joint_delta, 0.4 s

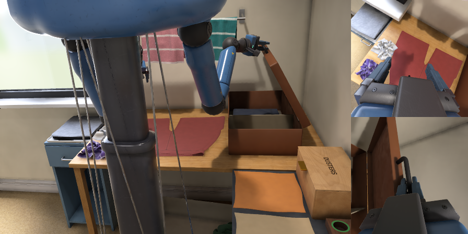R joints 17 20 115 -39 -63 -57, 609 -507 1232, 61 -77 -15, 0 -20 98, 16. L joints -23 10 136 -27 -114 25, 490 144 1106, 57 21 -80, 34 -94 0, 94. Torso joints 728. Base. Camera -977 -334 1516, 91 18 -38, 16 -98 -8

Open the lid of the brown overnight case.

R504497499503504501498 L498501500498499500500 B500500500
